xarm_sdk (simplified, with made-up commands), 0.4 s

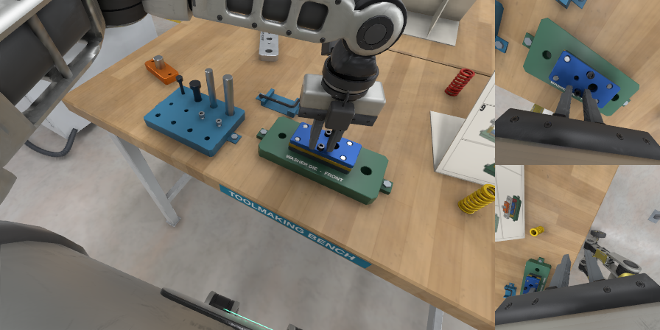R 279 -301 216, 1 0 -100, -91 -42 0, 27. L 426 -3 72, 0 0 -100, 17 -99 0, 21. Base. Head 20 54. Camera 108 25 404, 55 20 -81, 34 -94 0
right.set_servo_cartesian([279.5, -301.0, 216.2, -179.8, -0.3, -65.1])
right.set_gripper_position(212)
left.set_servo_cartesian([425.8, -3.4, 71.6, -179.9, 0.2, 9.5])
left.set_gripper_position(161)
base.move(0.0, 0.0, 0.0)
head.move(20.1, 54.4)

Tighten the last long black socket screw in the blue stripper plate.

right.set_servo_cartesian([279.5, -300.7, 216.3, -179.8, -0.3, -65.0])
left.set_servo_cartesian([425.2, -3.5, 71.8, -179.9, 0.2, 56.8])
